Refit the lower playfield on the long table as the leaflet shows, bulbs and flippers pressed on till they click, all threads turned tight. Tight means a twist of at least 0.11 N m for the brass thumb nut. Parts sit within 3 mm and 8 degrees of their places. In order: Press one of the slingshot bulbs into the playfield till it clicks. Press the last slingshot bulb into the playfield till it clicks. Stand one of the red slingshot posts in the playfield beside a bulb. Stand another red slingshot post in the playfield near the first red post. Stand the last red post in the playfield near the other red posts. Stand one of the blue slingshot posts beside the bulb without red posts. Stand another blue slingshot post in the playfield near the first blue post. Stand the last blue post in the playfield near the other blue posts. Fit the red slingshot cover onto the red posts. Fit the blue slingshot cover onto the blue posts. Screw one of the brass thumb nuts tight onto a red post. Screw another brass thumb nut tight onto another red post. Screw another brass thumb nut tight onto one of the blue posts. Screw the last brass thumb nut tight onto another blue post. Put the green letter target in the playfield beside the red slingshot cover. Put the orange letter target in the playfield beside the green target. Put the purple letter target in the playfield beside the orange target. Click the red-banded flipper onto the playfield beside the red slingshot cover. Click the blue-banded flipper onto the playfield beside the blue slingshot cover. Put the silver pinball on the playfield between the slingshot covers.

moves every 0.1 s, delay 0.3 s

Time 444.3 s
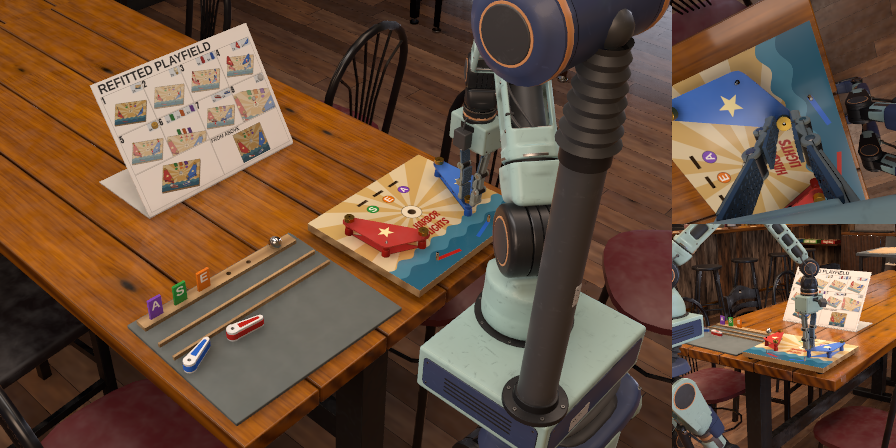C537 R569764627500600500562500421019e567631566

R499500500500556500500
R500500500500556500500
R500500500500557500500e477506500
R500500500499556500500
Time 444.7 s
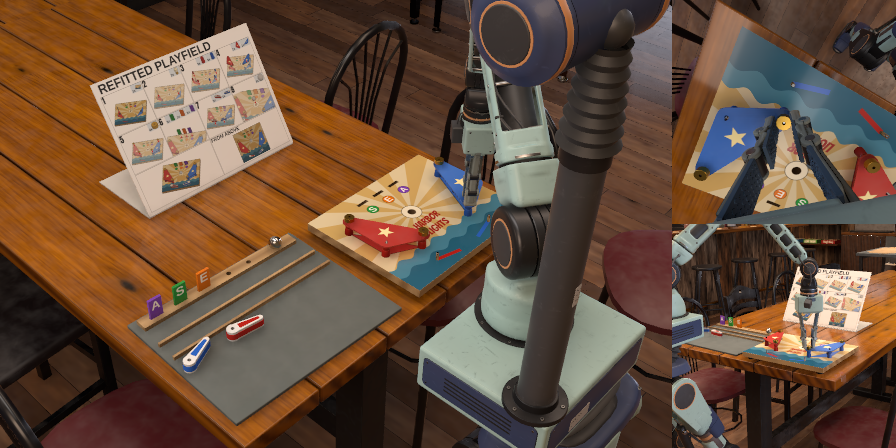C537 R569764627499600500491500400019e561631565

R500500500499556499500
R500500499500556499500
R500500499500556500500
R500500499500555500500
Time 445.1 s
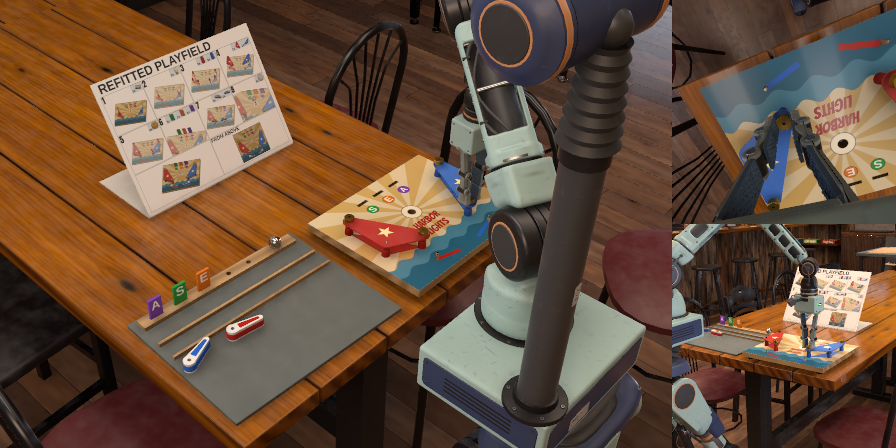C537 R569764627499600500419499442019e552634565

R500500499499556500500e478512499
R500500499499556500500
R500500499499557499500
R500499499500556499500
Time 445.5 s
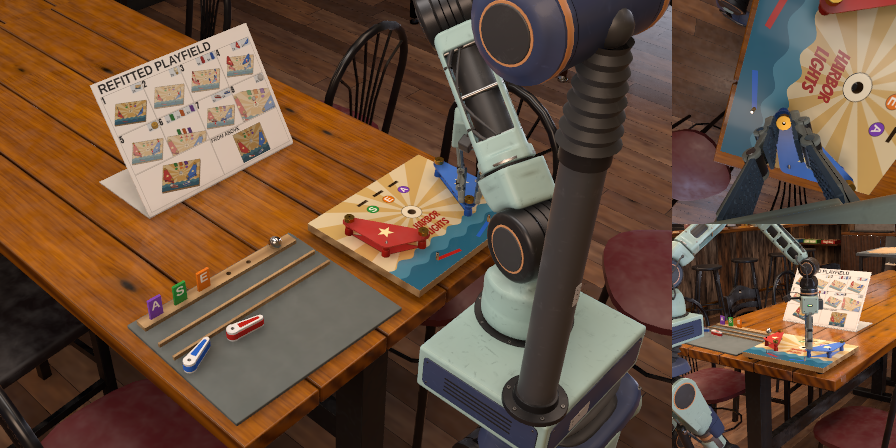C537 R569764627499600500403499523019e544637565

R500499499500556499500
R500499499500556500500e481514500
R500499500500556500500
R500499500500556499500
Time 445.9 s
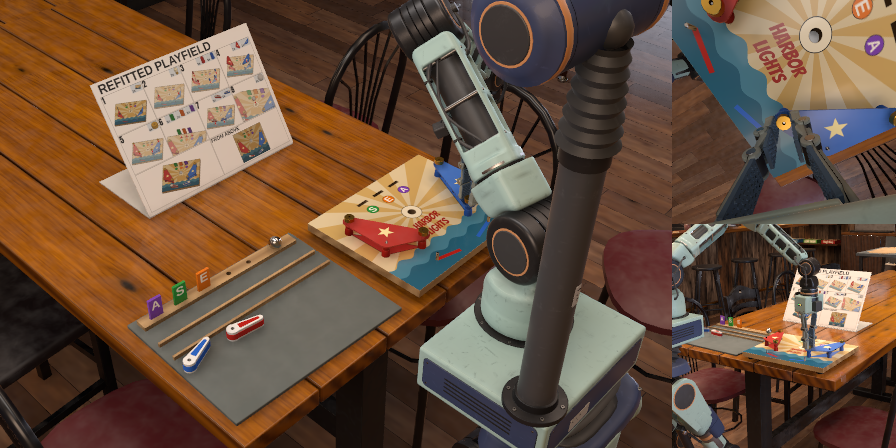C537 R569764627499600500454499589019e535642565

R500500500500557499500
R500500499500557500500
R501500499500545500500e489513500
R500500499500521500500
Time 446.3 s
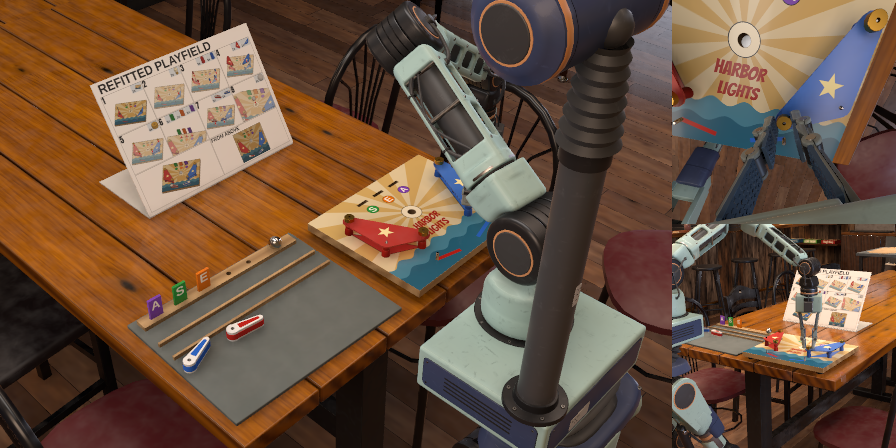C537 R569764627500600500536500593020e527648564

hold
R500500500
hold
R500500500500506500500
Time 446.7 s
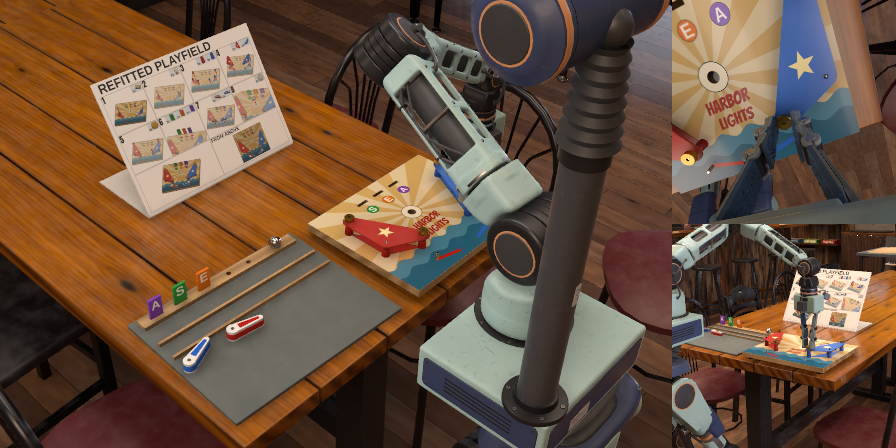C537 R569763627500600500577500564019e523653564

R500500500500515500500
R500500500500516500500
R500500500500509500500
hold
hold
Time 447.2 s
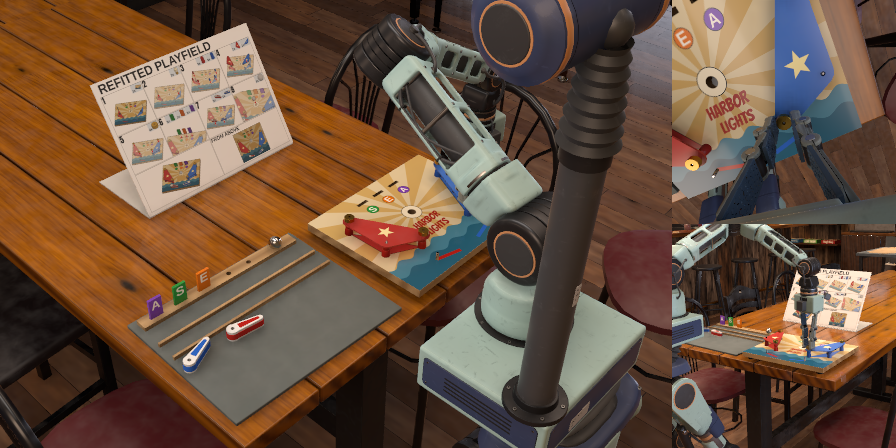C537 R569763627500600500583500556020e523654564

hold
hold
R500501500
hold
hold
R500501499500500500510
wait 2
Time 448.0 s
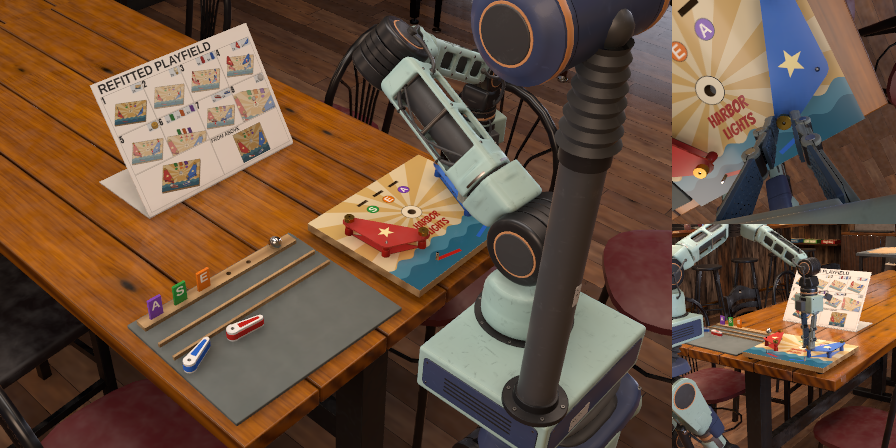C537 R569763627500600500587500550020e522654564

hold
R500496500
R500490500
R491486496500494500500
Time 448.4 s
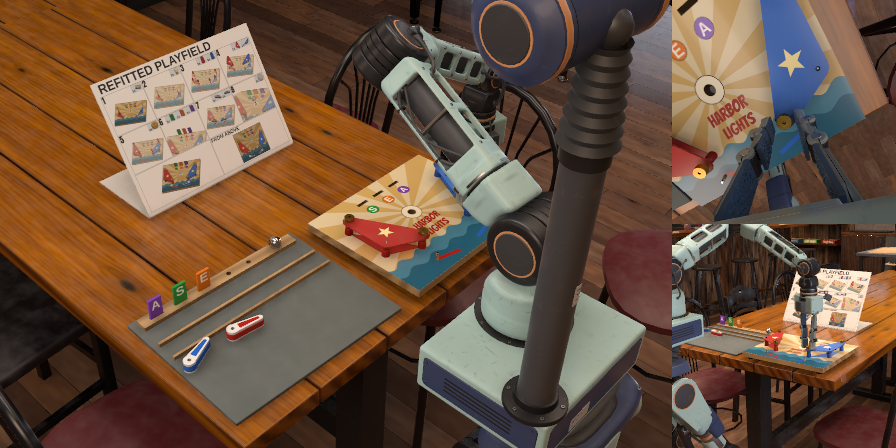C537 R569764627500600500587500550030e522654564

R477485490500485500500
R462488483500474500507e484483473
R451493478499466500500e482483467
R444497475499461500500e483482463
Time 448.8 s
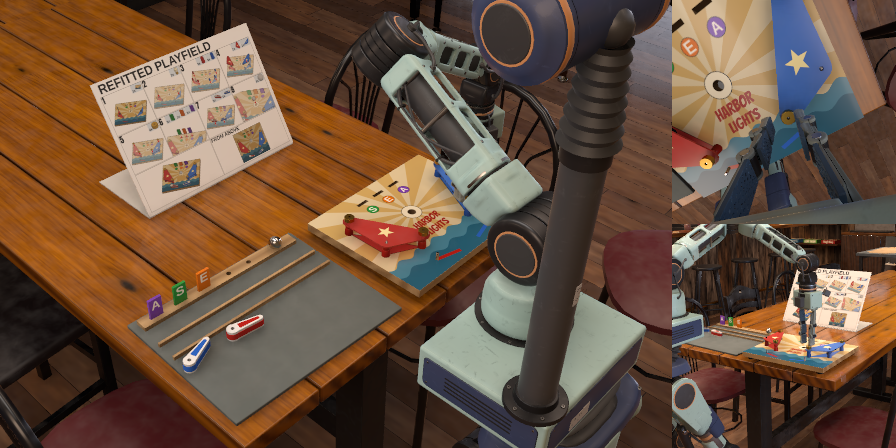C537 R566759626500600500583500555030e522651562

R442499474500460500500e485483463
R441499473500459500500e488484465
R442500473499460500500e491486468
R441500473499459501500e493488470
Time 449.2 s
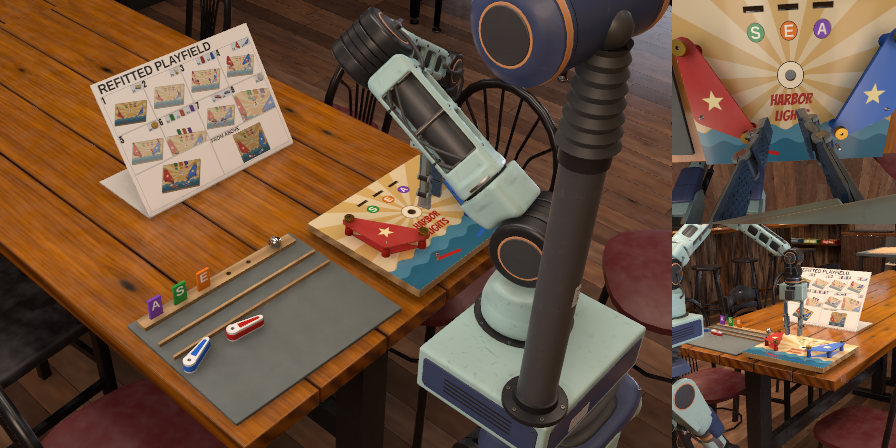C537 R544757615500600500544500590037e515643548

R442500474500460501500
R441500474500460500500
R442500474500460500500
R442499474499460501500
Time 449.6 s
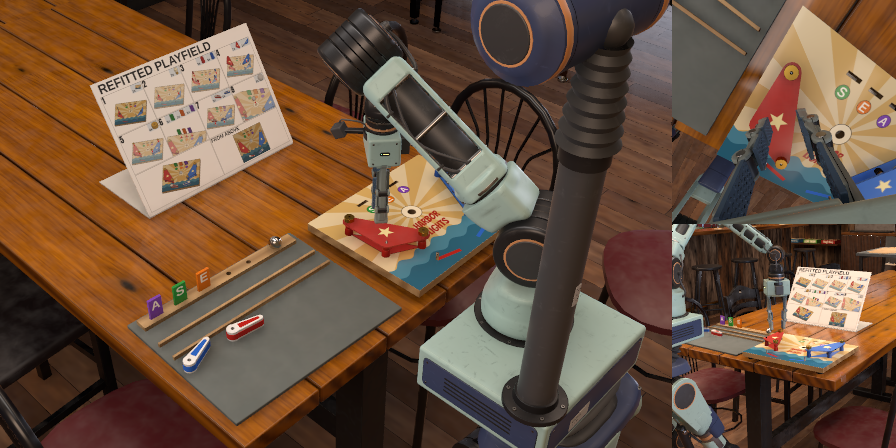C537 R518756603500600500483500598037e510637533

R442499474499460501500
R442500474500460500500
R441500473500460500500e491506486
R442500473500460501500e490509488
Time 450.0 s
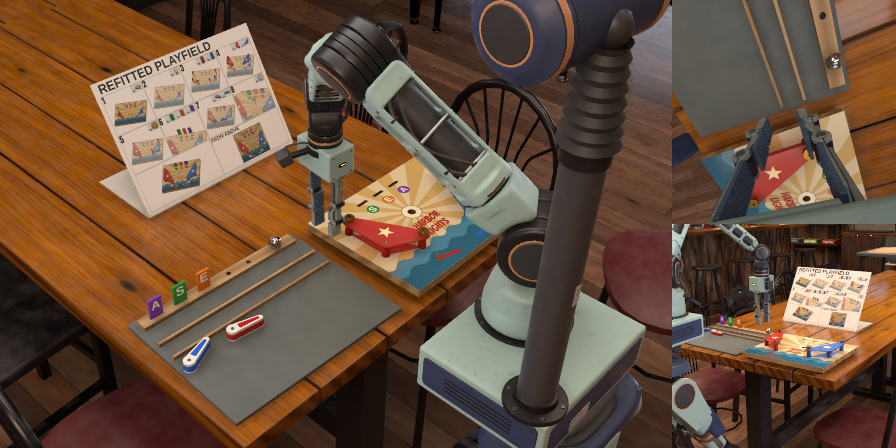C537 R492756591500600500428500570037e508635522

R442500474500460501500
R448500477500464501500
R456500480499470500500
R466500485499477500500
